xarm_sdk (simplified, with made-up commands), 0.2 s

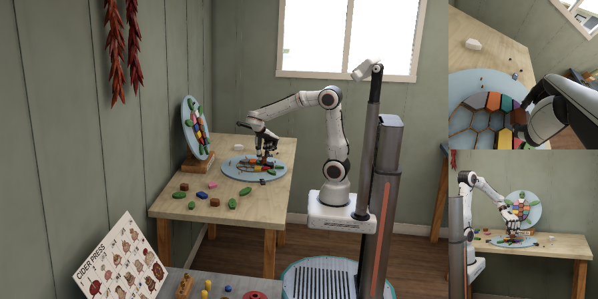R 451 -240 80, 0 0 -100, -43 -90 0, 22, tips 22 37 176, 22 97 178, 9 64 89, -15 61 79, -31 59 72. Base. Camera 212 2207 1032, 17 -92 -35, -98 -19 1
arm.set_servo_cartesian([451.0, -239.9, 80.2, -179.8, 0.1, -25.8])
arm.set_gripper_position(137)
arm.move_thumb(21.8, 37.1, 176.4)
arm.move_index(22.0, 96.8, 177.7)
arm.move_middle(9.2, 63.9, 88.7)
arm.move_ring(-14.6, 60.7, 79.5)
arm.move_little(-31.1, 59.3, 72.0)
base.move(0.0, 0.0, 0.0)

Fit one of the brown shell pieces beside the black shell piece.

arm.set_servo_cartesian([452.0, -239.8, 73.2, -179.8, 0.2, -26.3])
arm.set_gripper_position(44)
arm.move_thumb(22.7, 53.1, 172.8)
arm.move_index(23.9, 80.9, 174.0)
arm.move_middle(9.2, 64.2, 89.5)
arm.move_ring(-15.0, 61.1, 79.1)
arm.move_little(-30.4, 59.2, 72.0)
base.move(0.0, -0.2, 0.0)
